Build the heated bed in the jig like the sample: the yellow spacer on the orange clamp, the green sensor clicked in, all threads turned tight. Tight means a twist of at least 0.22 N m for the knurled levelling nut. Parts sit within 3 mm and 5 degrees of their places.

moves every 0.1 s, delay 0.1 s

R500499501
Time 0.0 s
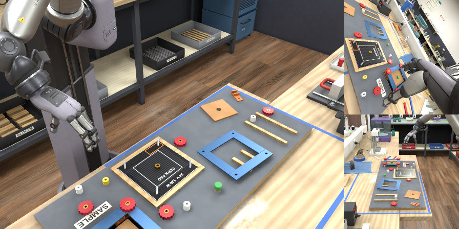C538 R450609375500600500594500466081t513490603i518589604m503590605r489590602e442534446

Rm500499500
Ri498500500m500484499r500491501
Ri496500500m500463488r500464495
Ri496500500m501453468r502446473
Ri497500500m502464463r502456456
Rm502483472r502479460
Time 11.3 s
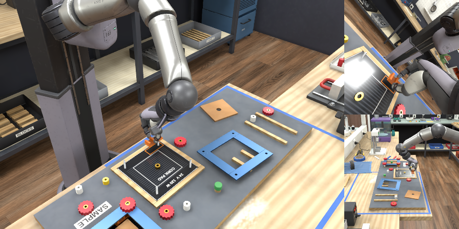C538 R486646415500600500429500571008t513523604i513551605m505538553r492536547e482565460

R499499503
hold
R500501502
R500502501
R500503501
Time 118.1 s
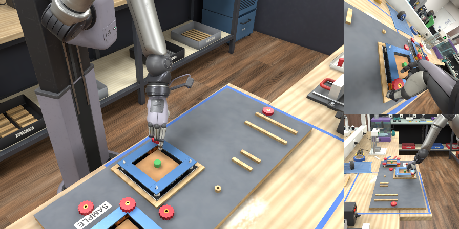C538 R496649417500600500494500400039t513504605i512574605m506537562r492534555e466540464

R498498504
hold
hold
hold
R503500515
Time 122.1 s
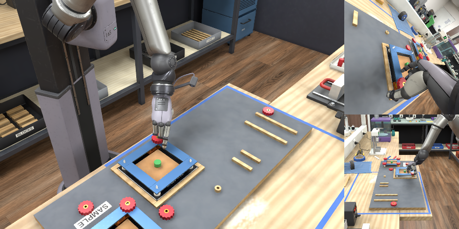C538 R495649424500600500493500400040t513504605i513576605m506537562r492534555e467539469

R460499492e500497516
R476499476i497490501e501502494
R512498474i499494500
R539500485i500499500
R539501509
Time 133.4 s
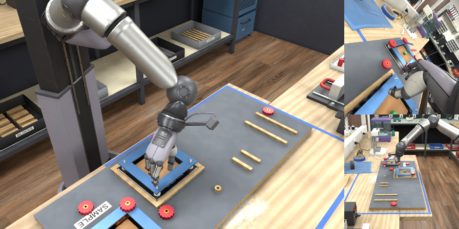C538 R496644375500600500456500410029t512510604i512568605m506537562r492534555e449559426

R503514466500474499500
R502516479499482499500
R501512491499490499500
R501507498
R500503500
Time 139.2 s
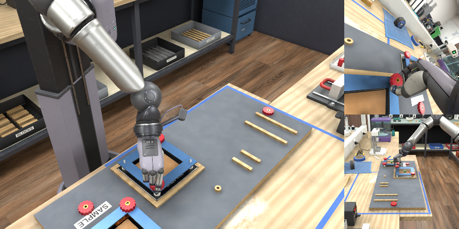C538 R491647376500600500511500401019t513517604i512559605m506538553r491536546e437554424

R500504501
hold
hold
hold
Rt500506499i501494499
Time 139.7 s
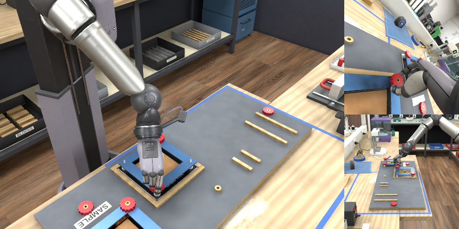C538 R491648376500600500511500401021t512516604i512561605m506538553r491536546e437554424

R500499501t500499500i500499500
Rt500498500i500501500
R501499503t500497500i500502500
R510499511t500497500i500503500
R514500519500500499500t500498500
R494500516t500499500
R469499505
R465499486i500492499
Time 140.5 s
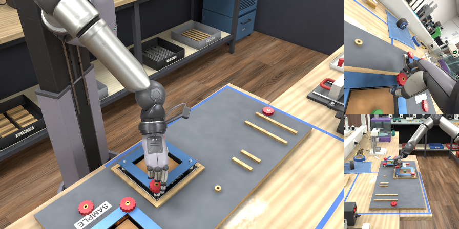C538 R491648380501600500511500401030t512513604i513574606m506538553r491536546e436552425

R481500473i499487499
R517498476m500500501r500500501
R542500492i501500500m500499505r500499504
R539500517t500501500r500499505
R519499531t508507501i500503501m500500505
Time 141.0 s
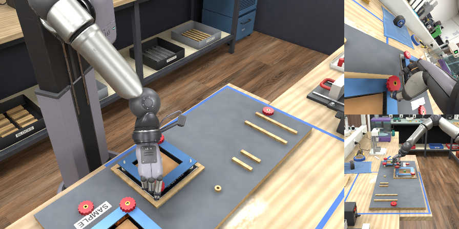C538 R495648375500600500511500401028t509509604i513563605m506537556r491535550e440556424

R482500525t505506500m500500504r501499504
R457498509t502502500m500500504r501499503
R461499486t500501500r500499503
R479500473t499499500i498490499
R517498477i500493499r500500501
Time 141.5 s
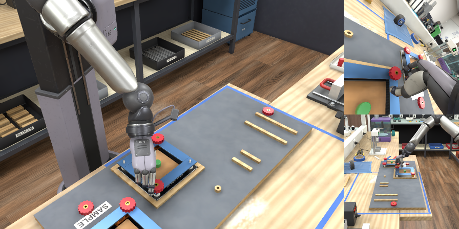C538 R486648375501600500511500401024t513514605i512566606m506537561r491534554e433553424

R542499493i500498500
R539500517m499500501r500500501
R519499531t508506500i500501500
R482500525t505506500
R457498509t501502500
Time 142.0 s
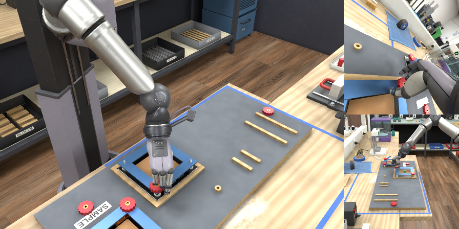C538 R495648380500600500511500401025t513514604i513565605m505537562r491534555e440553426

R460499486
R479501473i499491500
R517498478i500494500
R543499493i500498500
R539500517i499500500
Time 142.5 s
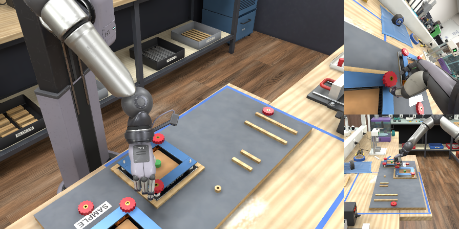C538 R491648373500600500511500401029t506509604i513564605m505537562r491534555e438555424

R519499531t508506501
R482500525
R457498509t501502500
R461499486i500499500
R479501473i499490500
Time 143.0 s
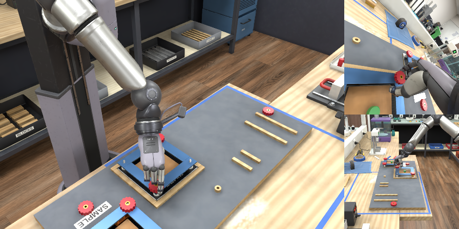C538 R487648378501600500511500401026t513514605i513570606m505537562r491534555e435551425

R517498477i500493500
R543500493t500499500i500498500
R539500517i499500500
R519499531t508506501
R482500525
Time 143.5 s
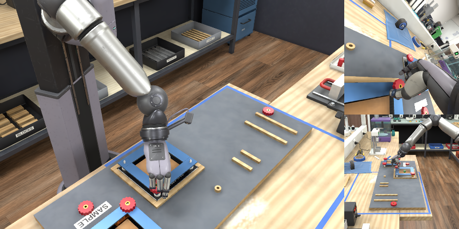C538 R497648378500600500511500401026t512512605i513564606m505537562r491534555e442554426

R457499509t501502500
R460499486
R478501473i499491499
R517498477i500493499
R543499493i500499500
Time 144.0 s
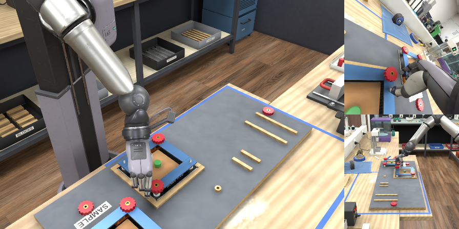C538 R489648373500600500511500401026t509512605i513564605m505537562r491534555e436554424

R539500517
R519499531t508506500
R482500525
R457498509t501502500
R461499486
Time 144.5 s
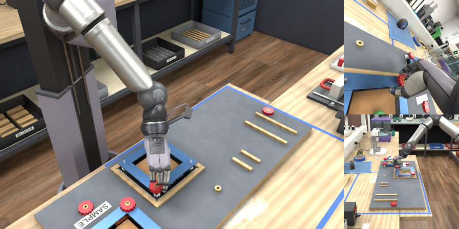C538 R489648379501600500511500401028t513514604i514574606m505537562r491534555e439551427

R479501473t499500500i498490499
R517498477i499493499
R542499493i500498500
R539500517i500501500
R519499531t508506500i500501500
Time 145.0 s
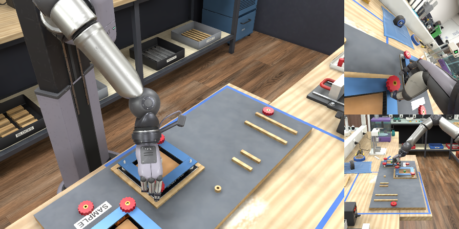C538 R495648375501600500511500401029t508509604i513564605m505537562r491534555e442555425

R482500525t506506500
R457498509t502502500
R461499486
R479501473i498491500
R517498477t499499500i499493500
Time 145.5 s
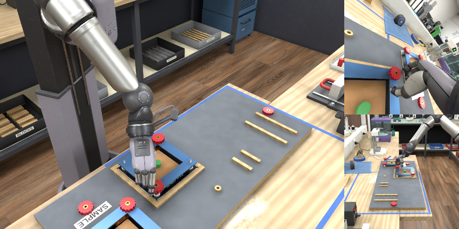C538 R486648375501600500511500401024t513514604i513566605m505537562r491534555e436551426

R542500493i500498500
R539500517
R519499531t508506501i500501500
R482500525t505506500e493483509
R457498509t502502500
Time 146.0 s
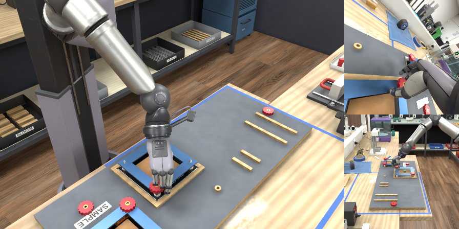C538 R494648380501600500511500401026t513514604i514569606m505537562r491534555e442552427

R461499486t500501500
R479501473t499500500i498490500
R517498477i499493500
R543499493i500498500
R539500517
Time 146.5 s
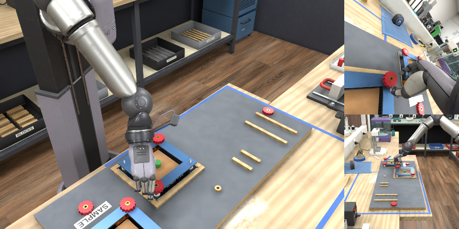C538 R493648373500600501511500401031t506507604i513564606m505537562r491534555e441554426

R519499531t508506501i500501500
R482500525t505506500
R457498509t502502500
R461499486t500501500
R479501473t499499500i498490499
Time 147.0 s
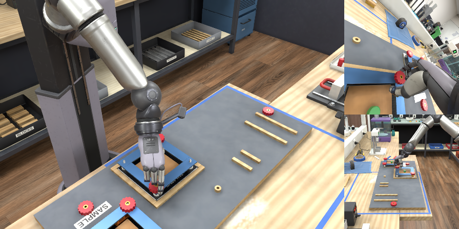C538 R487649378501600500511500401026t513515604i513570606m505537562r491534555e438550428

R517498477i499493499
R542499492i500498500
R537500509
R520499517t508507500i500501500
R504500513t507508500
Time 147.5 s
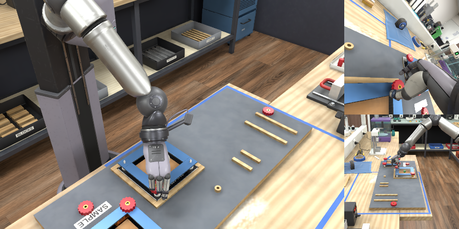C538 R497649375500600500511500401026t511512604i513564605m505537562r491534555e444554427

R498499508t502503500
Rt500500501
Rt499499500
R500499501
R500499502
